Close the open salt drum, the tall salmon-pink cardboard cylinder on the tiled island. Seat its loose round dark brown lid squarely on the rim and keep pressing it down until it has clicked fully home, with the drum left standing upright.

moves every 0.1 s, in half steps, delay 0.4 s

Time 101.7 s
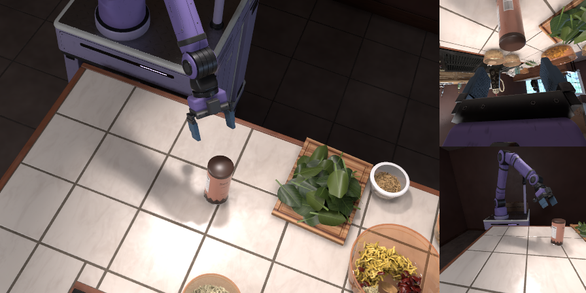C555 R525846500526581448589501545094e471745600

hold
hold
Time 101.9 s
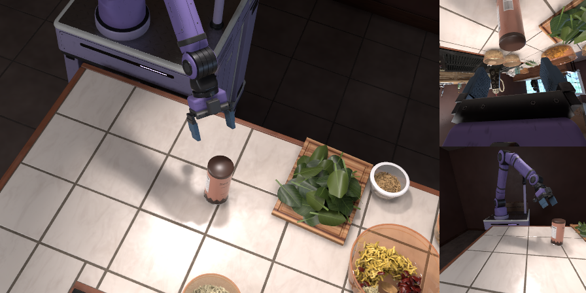C555 R525846500526581448589501545094e471745600

hold
hold
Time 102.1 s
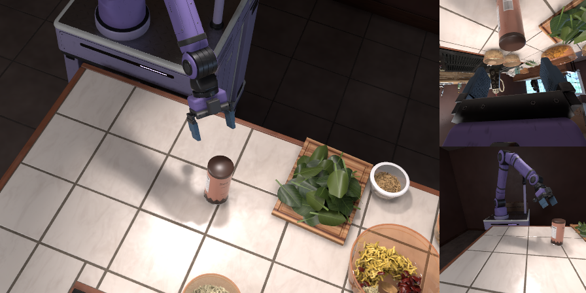C555 R525846500526581448589501545094e471745600

hold
hold
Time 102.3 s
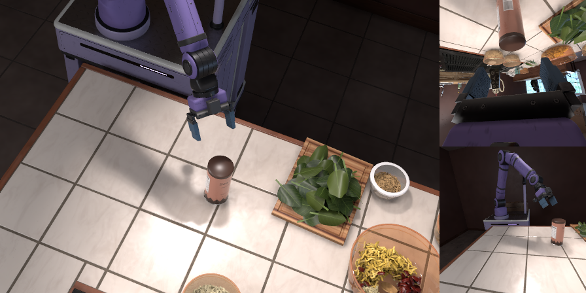C555 R525846500526581448589501545094e471745600

done
